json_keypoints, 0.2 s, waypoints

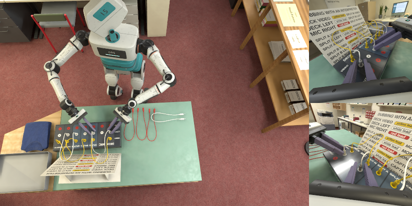R 684 -53 86, 51 71 -48, 82 -58 0, 26. L 653 73 83, 71 -50 -49, -58 -82 0, 26. Base. Camera 962 401 1507, -37 -3 -93, -15 99 2
{"right": {"points": [623.6, -138.6, 144.4, 665.5, -39.6, 86.4, 702.9, -66.1, 86.3]}, "left": {"points": [567.7, 133.2, 140.9, 640.2, 54.1, 82.7, 666.7, 91.5, 82.7]}, "base": [0.0, 0.0, 0.000]}

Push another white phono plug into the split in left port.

{"right": {"points": [624.0, -139.4, 144.6, 665.7, -40.4, 86.4, 703.2, -67.0, 86.2]}, "left": {"points": [567.4, 133.2, 140.4, 639.9, 54.2, 81.9, 666.3, 91.7, 81.9]}, "base": [-0.1, 0.0, 0.000]}
